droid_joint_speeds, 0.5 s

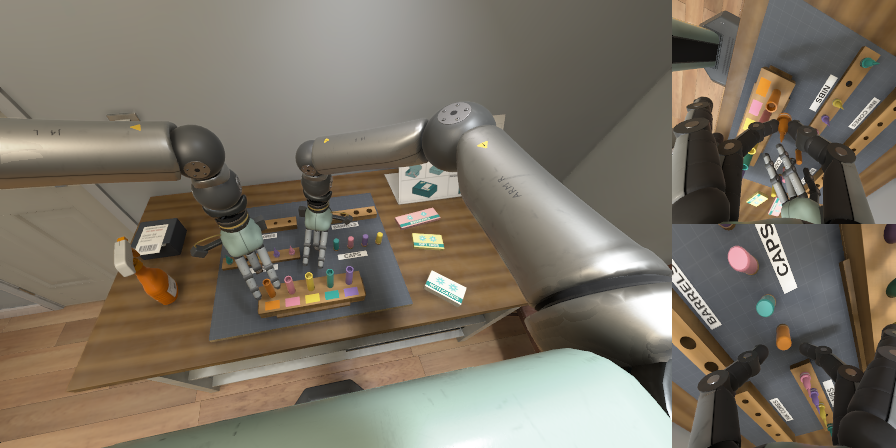R joints 93 7 -119 72 -64 14 -3, 579 -43 86, -4 1 -100, -94 34 4, 35, tips 0 -27 145, 23 102 129, 0 26 146, -23 101 131. L joints 108 31 -112 114 -71 12 13, 457 128 197, -5 -2 -100, 94 35 -6, 7, tips 0 12 144, 23 -84 143, 0 -12 146, -23 -81 144. Torso joints 840. Base. Camera 131 -12 712, 62 -11 -78, -17 -98 0

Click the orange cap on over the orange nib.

[0.00, 0.00, 0.00, 0.01, 0.00, 0.00, 0.00, 0.72, 0.000, 0.000, 0.000, 0.000, 0.000, 0.000, 0.000, 0.000, 0.000, 0.000, 0.000, 0.000, -0.10, -0.05, -0.01, 0.07, 0.04, -0.12, 0.11, 1.00, 0.000, 0.000, 0.000, 0.000, 0.010, 0.006, 0.000, 0.000, 0.000, 0.000, 0.007, 0.003, 0.000, 0.000, 0.000, 0.000]
